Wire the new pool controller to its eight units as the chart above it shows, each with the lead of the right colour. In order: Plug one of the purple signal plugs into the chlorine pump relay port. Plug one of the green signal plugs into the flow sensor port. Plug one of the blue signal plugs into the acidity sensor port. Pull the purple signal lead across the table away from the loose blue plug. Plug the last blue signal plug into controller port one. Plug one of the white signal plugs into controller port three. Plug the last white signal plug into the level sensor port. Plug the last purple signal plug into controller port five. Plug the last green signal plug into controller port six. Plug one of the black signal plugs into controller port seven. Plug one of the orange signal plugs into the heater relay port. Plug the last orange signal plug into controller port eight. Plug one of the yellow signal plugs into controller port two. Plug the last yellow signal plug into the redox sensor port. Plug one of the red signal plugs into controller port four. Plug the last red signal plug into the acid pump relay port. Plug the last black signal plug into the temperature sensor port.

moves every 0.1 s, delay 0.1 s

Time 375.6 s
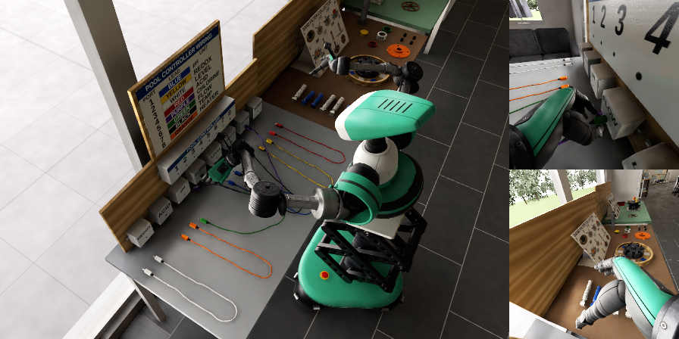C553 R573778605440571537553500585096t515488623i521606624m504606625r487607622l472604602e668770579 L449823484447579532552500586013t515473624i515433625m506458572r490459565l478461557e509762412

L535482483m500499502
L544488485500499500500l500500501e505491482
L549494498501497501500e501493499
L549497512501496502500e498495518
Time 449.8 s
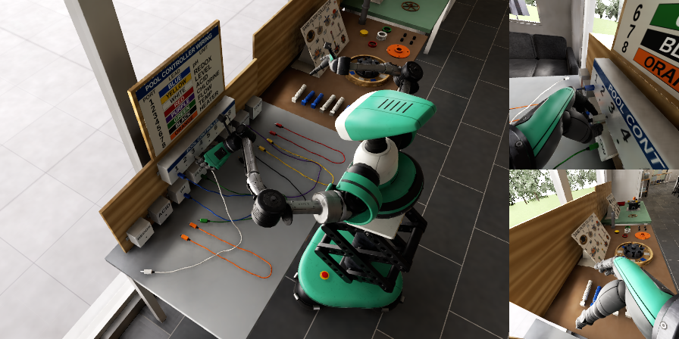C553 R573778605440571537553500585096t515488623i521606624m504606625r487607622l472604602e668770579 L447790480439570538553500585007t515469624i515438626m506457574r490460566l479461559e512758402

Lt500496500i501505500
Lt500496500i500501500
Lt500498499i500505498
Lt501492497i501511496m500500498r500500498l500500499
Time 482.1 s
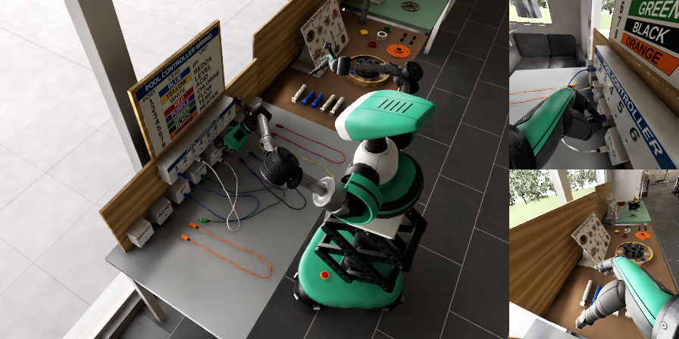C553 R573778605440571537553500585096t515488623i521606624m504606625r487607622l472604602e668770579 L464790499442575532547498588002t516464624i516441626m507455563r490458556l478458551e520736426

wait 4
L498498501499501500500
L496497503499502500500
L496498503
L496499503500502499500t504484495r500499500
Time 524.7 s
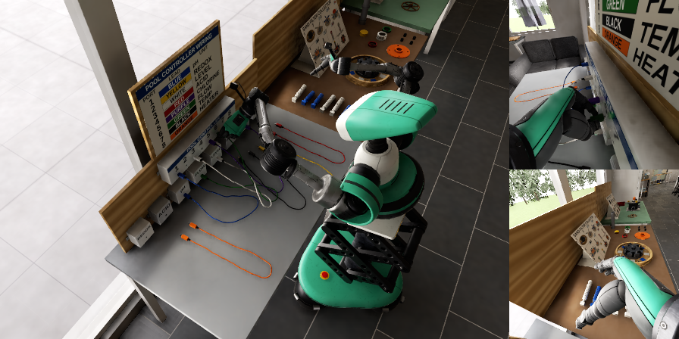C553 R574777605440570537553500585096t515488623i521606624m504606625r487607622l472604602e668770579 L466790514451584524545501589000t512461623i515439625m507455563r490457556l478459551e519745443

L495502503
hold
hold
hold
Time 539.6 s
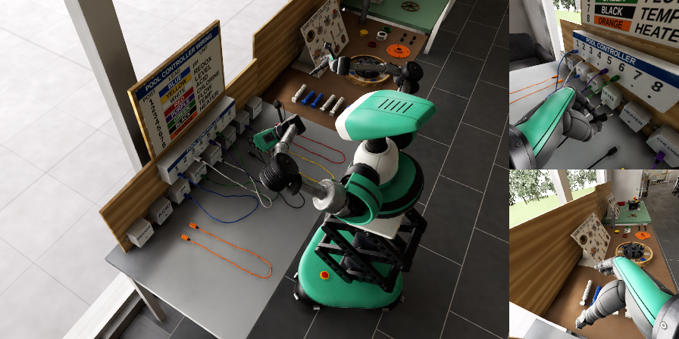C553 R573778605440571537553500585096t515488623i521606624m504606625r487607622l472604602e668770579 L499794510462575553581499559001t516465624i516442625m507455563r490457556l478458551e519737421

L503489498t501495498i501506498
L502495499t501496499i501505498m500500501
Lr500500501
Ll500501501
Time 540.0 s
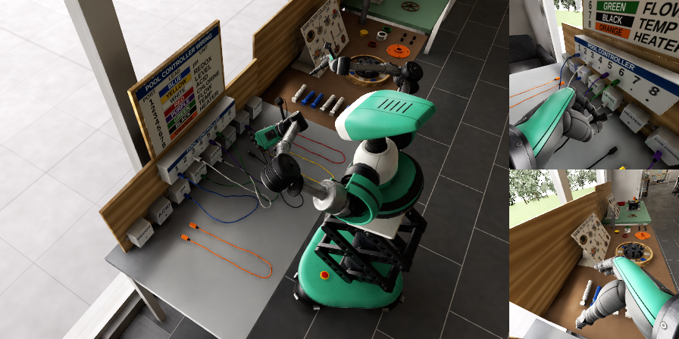C553 R573778605440571537553500585096t515488623i521606624m504606625r487607622l472604602e668770579 L500791509462575553581499559002t516466624i516442625m507455563r489457556l478458551e520735419

hold
hold
hold
hold
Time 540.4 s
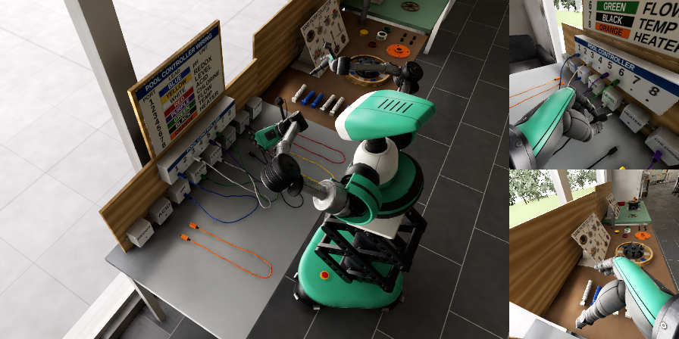C553 R573778605440571537553500585096t515488623i521606624m504606625r487607622l472604602e668770579 L500791509462575553581499559003t516466624i516441625m507455563r490457557l478459552e520735418

hold
hold
hold
hold
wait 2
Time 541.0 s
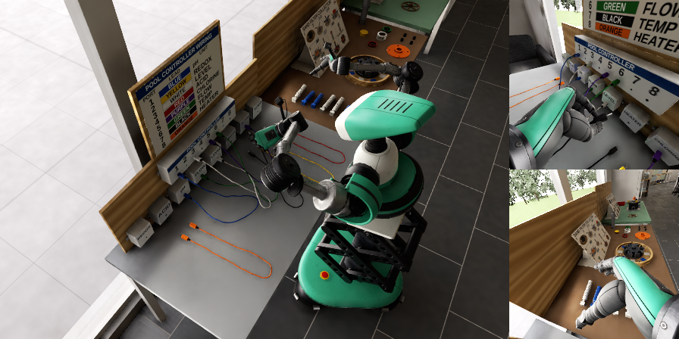C553 R573778605440571537553500585096t515488623i521606624m504606625r487607622l472604602e668770579 L500791509462575553581499559004t516467624i516441625m507455563r490457557l478459552e520735419

hold
L498499500500497500500
L496498501500493500500
L493498503500489500500
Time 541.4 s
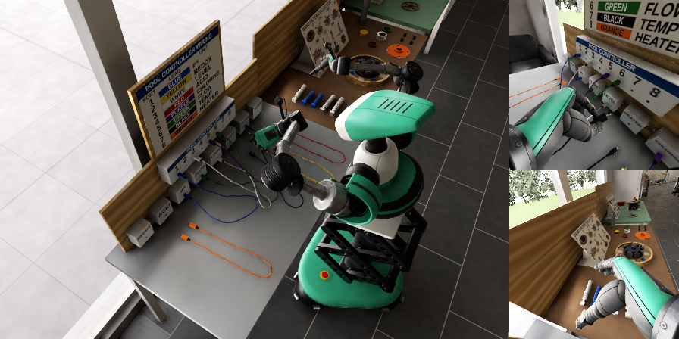C553 R573777605440571537553500585096t515488623i521606624m504606625r487607622l472604602e668770579 L499790509460575552579499561004t516467624i516441625m507455563r490457557l478459552e521735419

L490498505500486500500
L487498506500483500500
L486498506500483501500
L482498509500485501500
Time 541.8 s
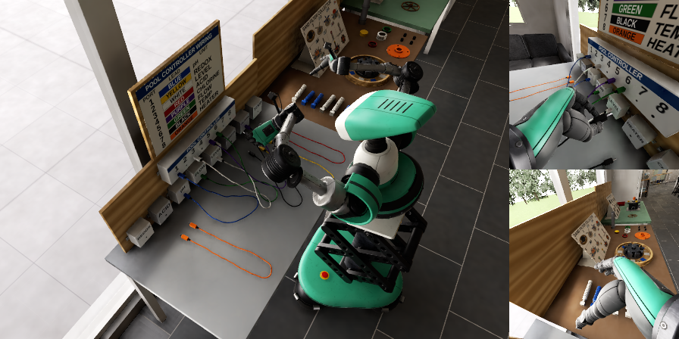C553 R573778605440571537553500585096t515488623i521606624m504606625r487607622l472604602e668770579 L494790510450576543564499577004t516467624i516441625m507455563r490457557l478459552e521735428

L477498512500487500500
L475499514500492500500
L476501515t501492497i500506498
L481501513t501490497i501508498
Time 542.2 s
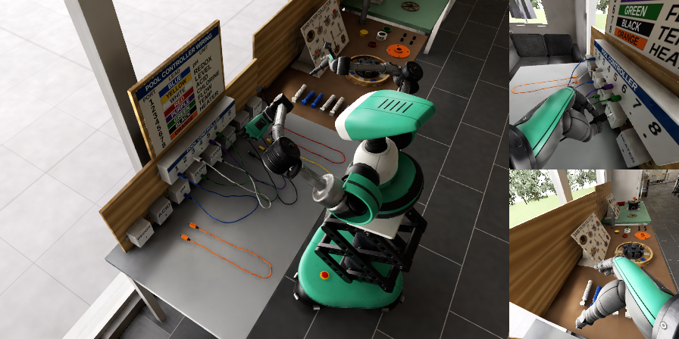C553 R573778605440571537553500585096t515488623i521606624m504606625r487607622l472604602e668770579 L485790515444576534551499586004t516467624i516441625m507455563r490457557l478459552e522737438

L487500509t501489497i501510497r500500499l501499499
L492499505t501491497i501509497m500500499
L496499502t501495499i501506498
L498499501m500500501
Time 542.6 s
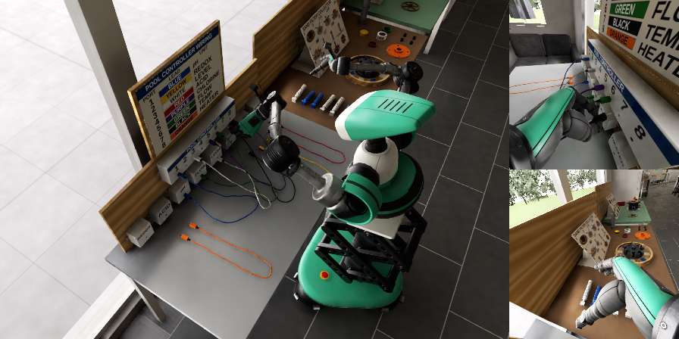C553 R573778605440571537553500585096t515488623i521606624m504606625r487607622l472604602e668770579 L479790519444576534551499586002t516465624i516441625m507455563r490457556l478458551e522740441

Lr500500501l500501501
L499500500
hold
hold
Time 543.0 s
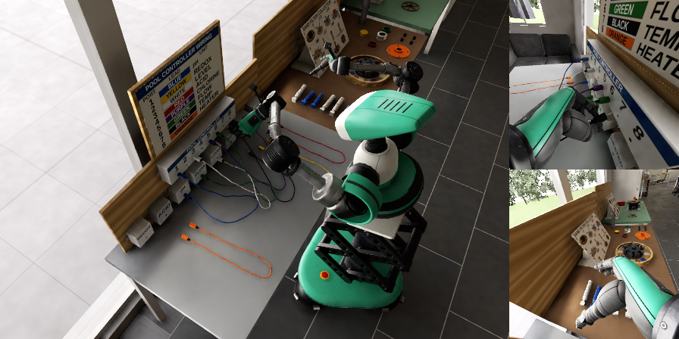C553 R573778605440571537553500585096t515488623i521606624m504606625r487607622l472604602e668770579 L479790519444575535552499586003t516466624i516441625m507455564r490457557l478459552e522740442

hold
hold
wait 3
L500499500501503500500
L500499500501506500500
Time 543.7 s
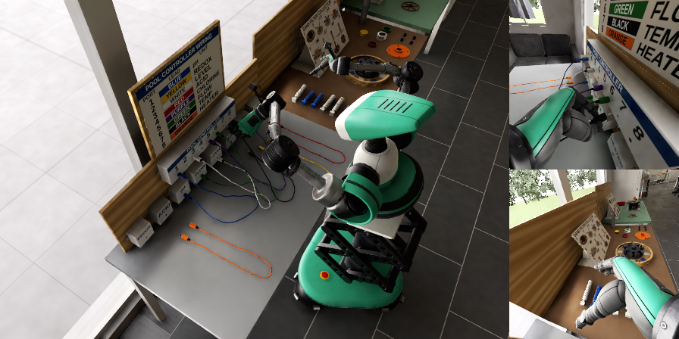C553 R573778605440571537553500585096t515488623i521606624m504606625r487607622l472604602e668770579 L479790519444575535552499586003t516466624i516441625m507455564r490457557l478459552e522740442

L499500499500510500500
L499500499500512500500
L499500499501511500500e498495483
L499500500501509500500
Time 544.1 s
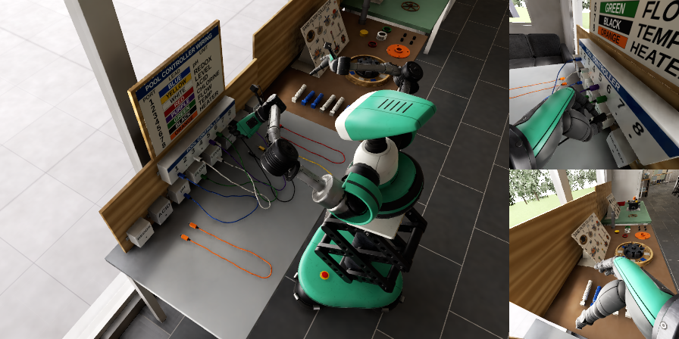C553 R573778605440571537553500585096t515488623i521606624m504606625r487607622l472604602e668770579 L478790519449575542562499578003t516466624i516441625m507455564r490457557l478459552e520739436

L499500500500507500500
L500500500500505499500
L500499500
hold
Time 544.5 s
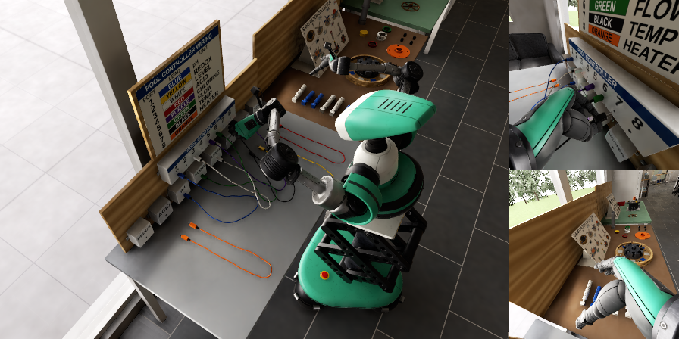C553 R573778605440571537553500585096t515488623i521606624m504606625r487607622l472604602e668771579 L478790520454575548570498571003t516466624i516441625m507455564r490457557l478459552e520738432

hold
hold
hold
hold
hold
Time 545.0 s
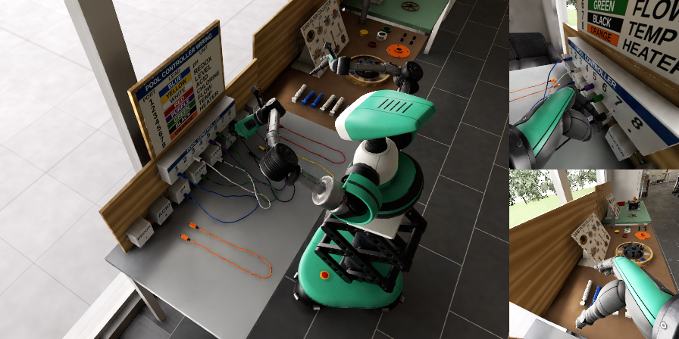C553 R573778605440571537553500585096t515488623i521606624m504606625r487607622l472604602e668770579 L478790520454575548571498571003t516466624i516442625m507455564r490457557l478459552e520738432

hold
hold
L499499501
L498499501499500499500
L497499502498500498500
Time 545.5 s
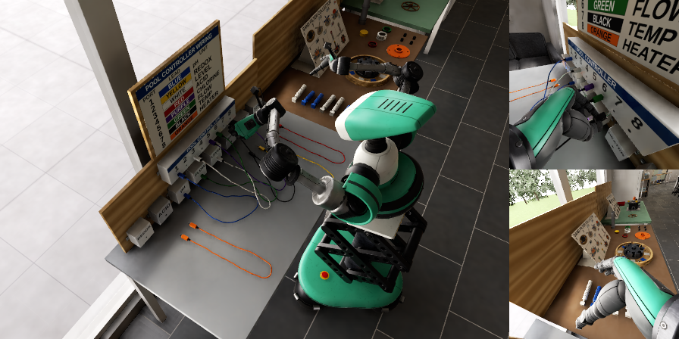C553 R573778605440571537553500585096t515488623i521606624m504606625r487607622l472604602e668770579 L478790520454575548571498571002t516465624i516442625m507455564r490457557l478459552e520738432

L497499502498500498500
L498499501498500498500
L499499501
L498499501
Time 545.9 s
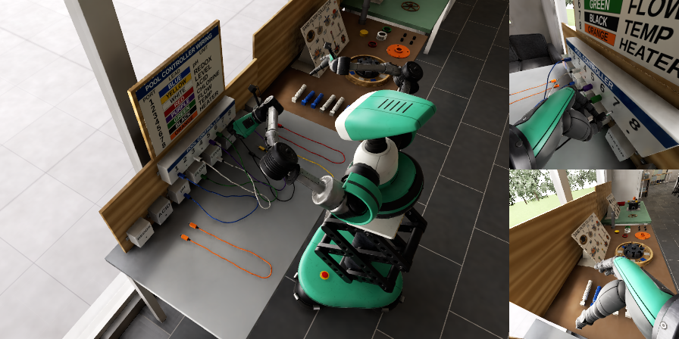C553 R573778605440571537553500585096t515488623i521606624m504606625r487607622l472604602e668770579 L477789520457578546571498571002t516465624i516442625m507455564r490457557l478459552e520739433

L497500502
L496500503500499500500
L496500503
L497499503t500495499
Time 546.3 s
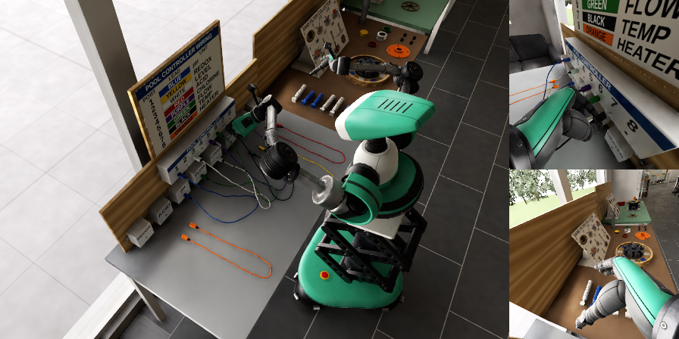C553 R573778605440571537553500585096t515488623i521606624m504606625r487607622l472604602e668770579 L476789521457578545570498571002t516465624i516442625m507455564r490457557l478459552e520739434

L497499502500499500500
L498499501
L499500501
hold
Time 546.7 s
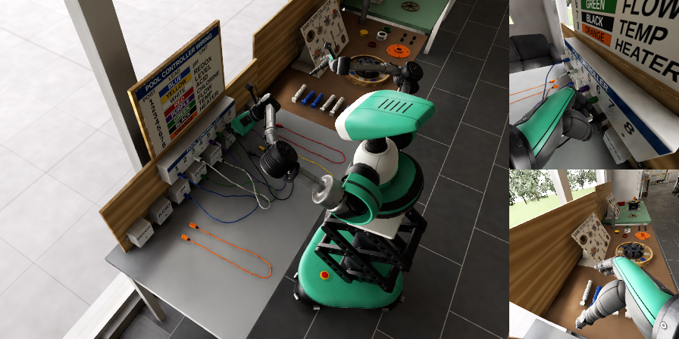C553 R573777605440571537553500585096t515488623i521606624m504606625r487607622l472604602e668770579 L475789522456578545569498572002t515465624i516442625m507455564r490457557l478459552e520739435

hold
hold
L501499498
L503499497500501500500
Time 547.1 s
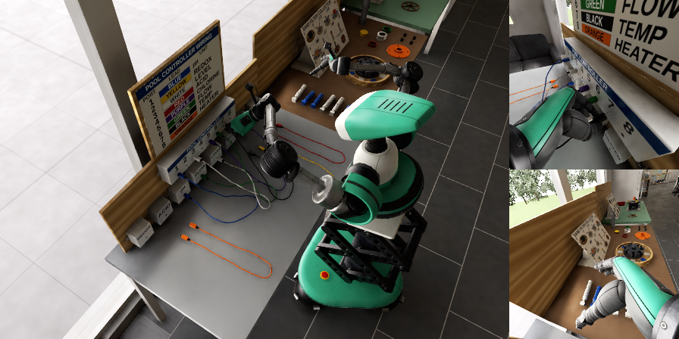C553 R573778605440571537553500585096t515488623i521606624m504606625r487607622l472604602e668770579 L475790522456578545569498572003t515466624i516441625m507455564r490457557l478459552e520740436

L504499497
L503499497500501500500
L503500497
L504500497
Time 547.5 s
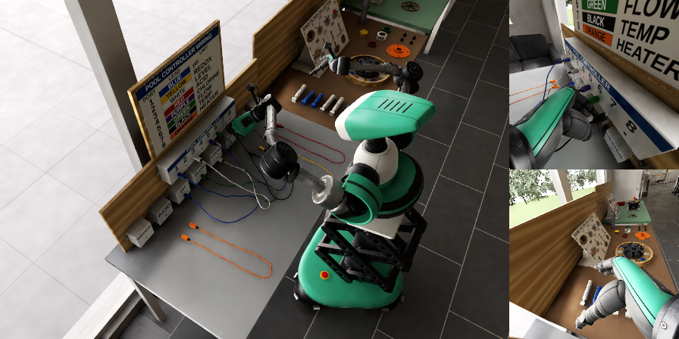C553 R573778605440571537553500585096t515488623i521606624m504606625r487607622l472604602e668770579 L476789521457578545570498571003t515466624i516441625m507455564r490457557l478459552e520739434

L505500497
L505499497t502493498
L504500497
L503500498
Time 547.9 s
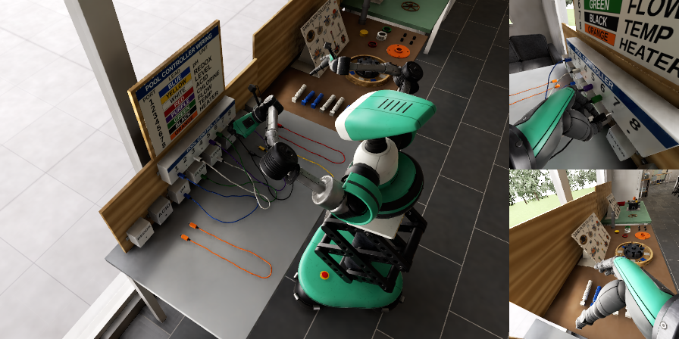C553 R573778605440571537553500585096t515488623i521606624m504606625r487607622l472604602e668770579 L478789520457578545570498571003t516466624i516441625m507455564r490457557l478459552e520739433

L502500499
hold
L501500499
hold
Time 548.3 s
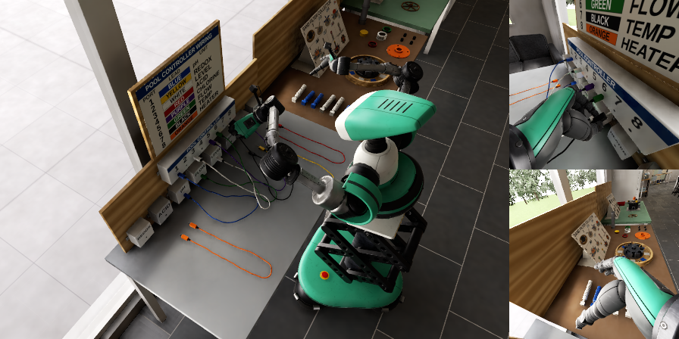C553 R573778605440571537553500585096t515488623i521606624m504606625r487607622l472604602e668770579 L478789520457578545570498571003t516466624i516441625m507455564r490457557l478459552e520738432

hold
hold
L499499500498500497500
L499499501496500495500
L498499502494500492500
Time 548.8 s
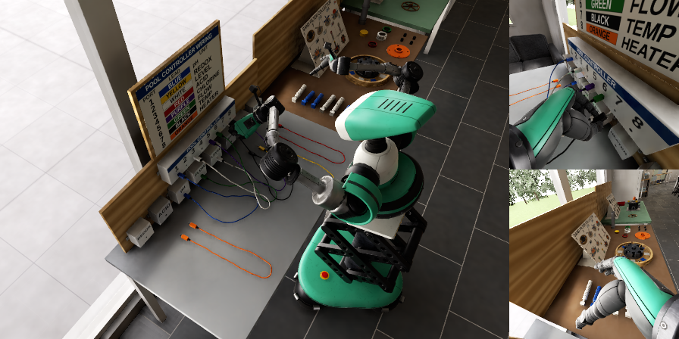C553 R573778605440571537553500585096t515488623i521606624m504606625r487607622l472604602e668770579 L478790519458579544570498571003t516466624i516441625m507455564r490457557l478459552e520738432

L498499502493500491500
L498499501493500491500
L498499501494500493500t500493498
L498499500496500495500
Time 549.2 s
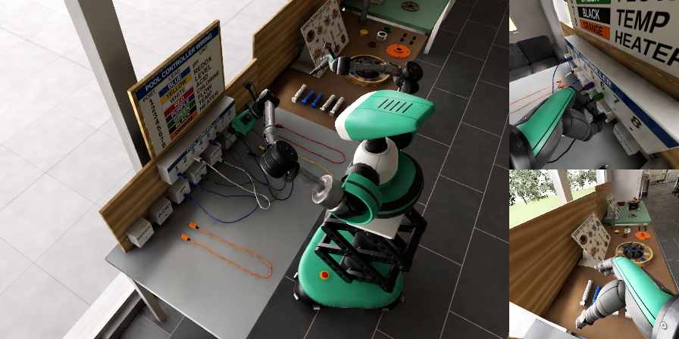C553 R573778605440571537553500585096t515488623i521606624m504606625r487607622l472604602e668770579 L478790520467586538570496571003t516466624i516441625m507455564r490457557l478459552e520739436

L499499500497500497500
hold
hold
hold
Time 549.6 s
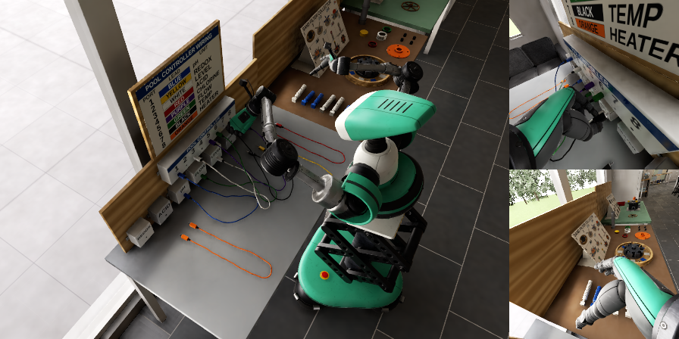C553 R573778605440571537553500585096t515488623i521606624m504606625r487607622l472604602e668770579 L477790520473591532570496572003t516466624i516441625m507455564r490457557l478459552e520740438

L498500502500498500500
L496500503500497501500
L496501503500497501500
L497500502501498501500
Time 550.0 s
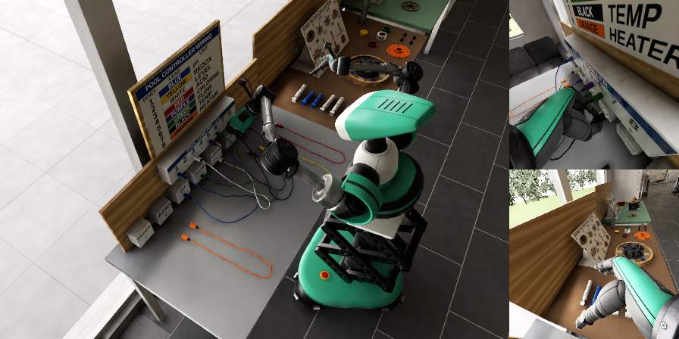C553 R573777605440571537553500585096t515488623i521606624m504606625r487607622l472604602e668770579 L477790520472591532568496573003t516466624i516441625m507455564r490457557l478459552e521741440

L498500502
L497499502500499501500
L496500503
L496500503
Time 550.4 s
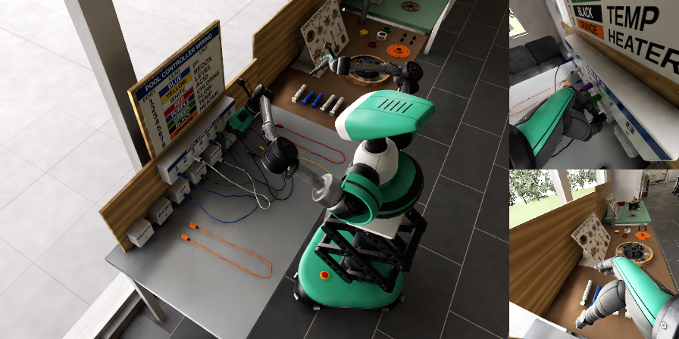C553 R573777605440571537553500585096t515488623i521606624m504606625r487607622l472604602e668770579 L475790521470590531566496575003t516466624i516441625m507455564r490457557l478459552e521741441

L496500503
L496499503500499500500i501508498
Li501507498
hold
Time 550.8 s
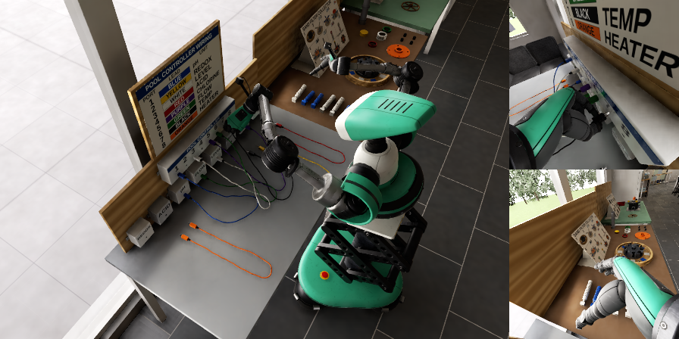C553 R573777605440571537553500585096t515488623i521606624m504606625r487607622l472604602e668770579 L474790522470590531566496575003t515466624i516441625m507455564r490457557l478459552e521742443

hold
hold
L497500502498495501500t503489496i502511496
L495500504497490503500t503483494i503517494
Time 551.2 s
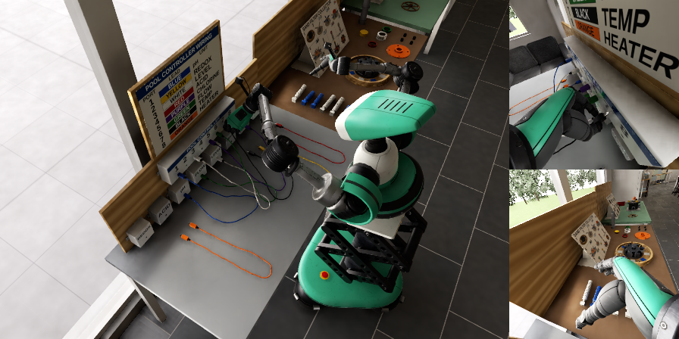C553 R573777605440571537553500585096t515488623i521606624m504606625r487607622l472604602e668770579 L474790523469590531565497576003t515466624i516441625m507455564r490457557l478459552e521742444

L496500506497491503500t503482494m500500499r500500499
L497500505498494501500t503483494l500499499
L498500504
L498500503500498501500t504479492i503521491
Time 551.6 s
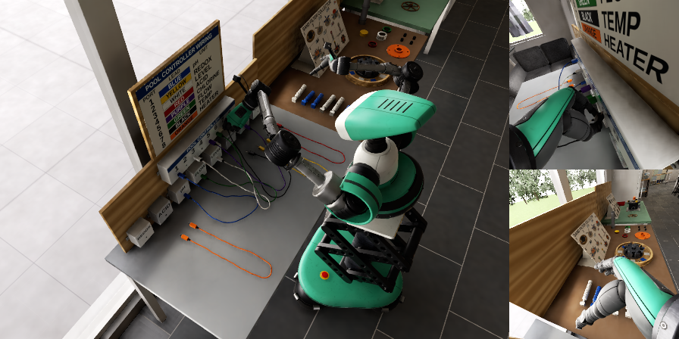C553 R573778605440571537553500585096t515488623i521606624m504606625r487607622l472604602e668770579 L472790524464590523556501583002t515465624i517441625m507455563r490457557l478459552e524744452

L497501503t505476490i504524489
L497501502500499501500t505472487i505528486
L497500501t505469485i506530484
L498499500t506466482i507533481
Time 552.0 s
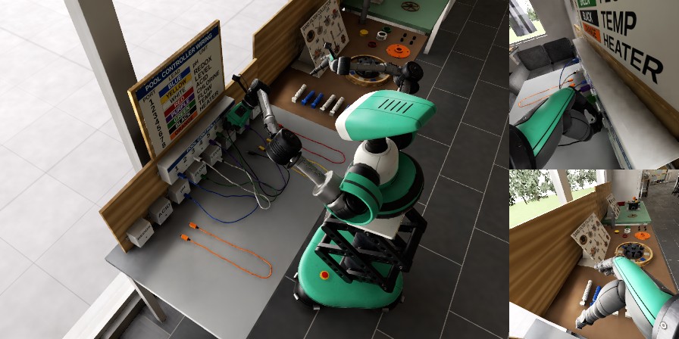C553 R574777605440571537553500585096t515488623i521606624m504606625r487607622l472604602e668770579 L471791525463590522555502584001t515464624i516442625m507455563r490457556l478458551e525745454

Lt506465481i507535480
hold
L498500500m500500499
hold
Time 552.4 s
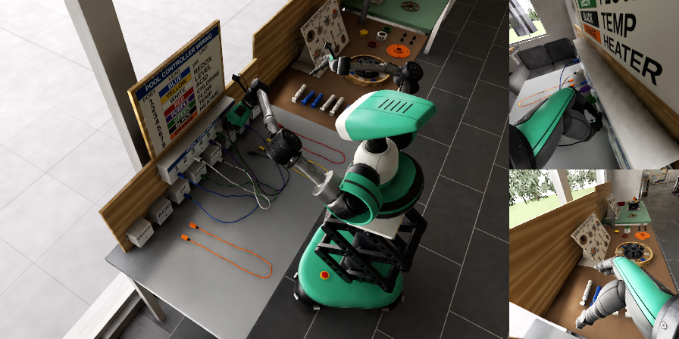C553 R574777605440571537553500585096t515488623i521606624m504606625r487607622l472604602e668770579 L471790525463590522554502584000t515464623i516442625m507455563r490457556l478458551e525745454

hold
L499500499500501499500
L500500498500502499500
L499499497501504499500
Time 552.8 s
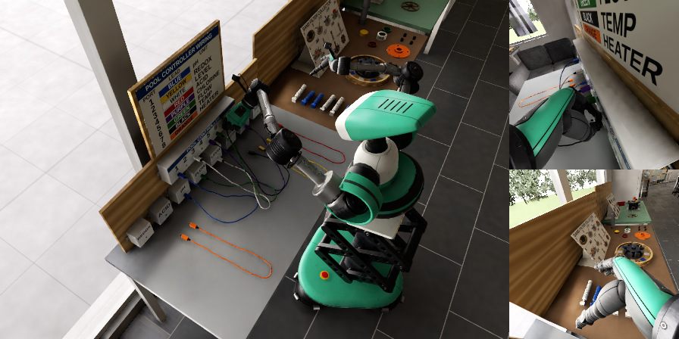C553 R574777605440571537553500585096t515488623i521606624m504606625r487607622l472604602e668770579 L471790525463590522554502584000t515464623i516442625m507455562r490457556l478458551e525745453

L498499496502505499500
L499499497501504499500
L500499498
L501499499t507468484i506532482r500499499
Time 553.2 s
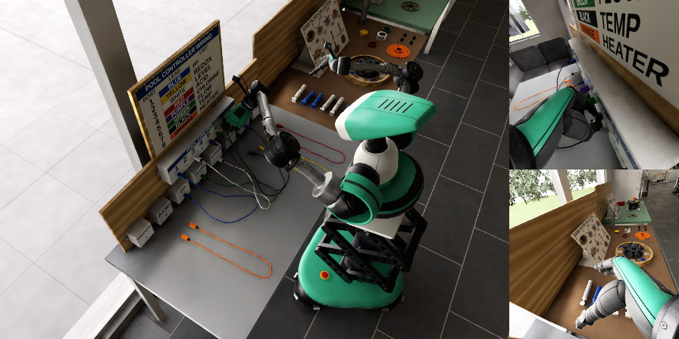C553 R573778605440571537553500585096t515488623i521606624m504606625r487607622l472604602e668771579 L471790524465590526559500581000t514464623i516442625m507455562r490457556l478458551e523744450

Lt507476490i505526488l500500499
Lt506483494i503518493m500499499r500499498
Lt505485495i503517494r500500499
Lt502484494l501500500
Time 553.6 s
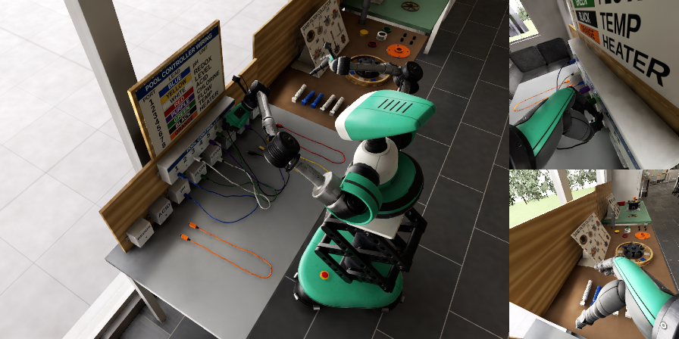C553 R573778605440571537553500585096t515488623i521606624m504606625r487607622l472604602e668771579 L471790524466590526559500580001t517464624i516442625m507455562r490456555l477458550e523744449

Li502517493m500501501
hold
hold
L499500501
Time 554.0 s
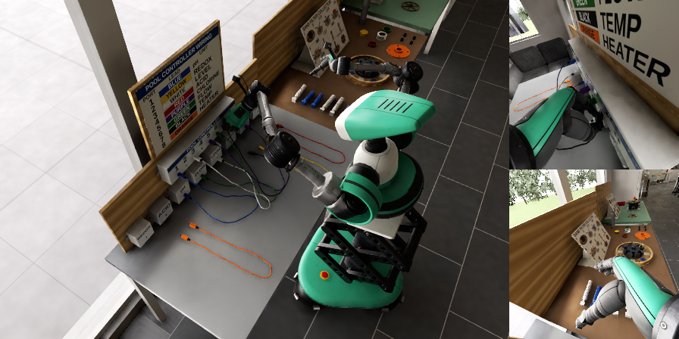C553 R573778605440571537553500585096t515488623i521606624m504606625r487607622l472604602e668770579 L471790524466590526559500580002t518465624i516442625m507455562r490457555l478458550e523744449

L499501502
L501501501t500484494r500500501
L502500499
hold
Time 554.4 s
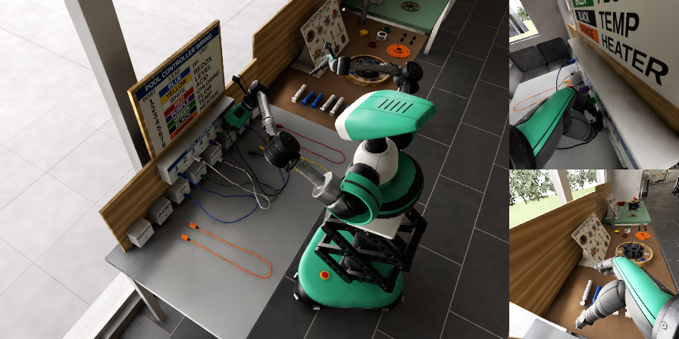C553 R573777605440571537553500585096t515488623i521606624m504606625r487607622l472604602e668770579 L471790524466590526559500581002t518465624i516441625m507455562r490457555l478458550e523744450

hold
hold
hold
Lt500488496i502513495
Lt499492498i501510497
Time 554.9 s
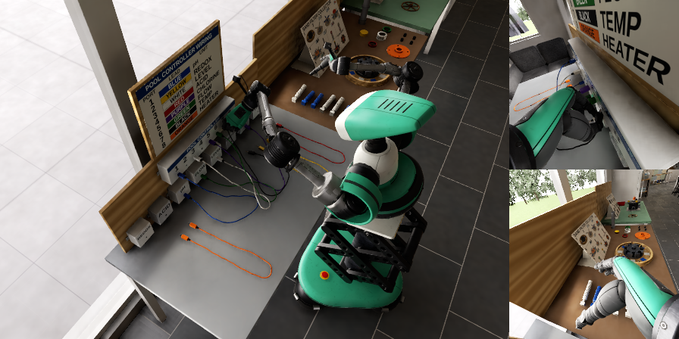C553 R573778605440571537553500585096t515488623i521606624m504606625r487607622l472604602e668770579 L471790524466590526559500580002t517465624i516442625m507455563r490457556l478458550e523744449

Lt499494499i501508498
Lt499495499i501506498m500500501l500500501
Lt500496499i501505499m500500502r500501502l501501502
Li500504499m500501503l501501503
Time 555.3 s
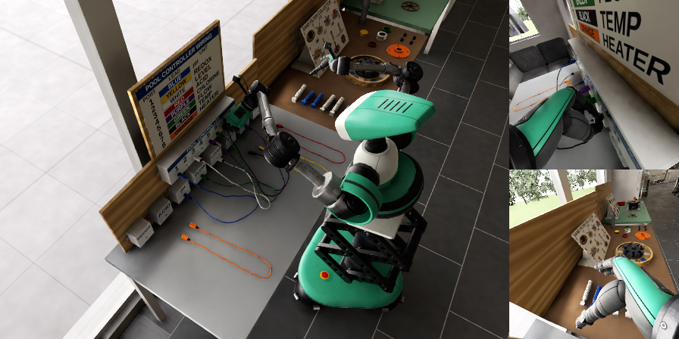C553 R573778605440571537553500585096t515488623i521606624m504606625r487607622l472604602e668770579 L471790524466590526559500580003t516466625i516442625m507455563r490457556l478458551e523744449

Lt501494498i501505498m500501504r500502503l501501503
L501500501500499500500t501489497i502511496r500501502
L502500501500498500500t502483494i503517493m499500500r499500500l501500500
L501500501t502483494i503517493m500499498r500499498l500499498
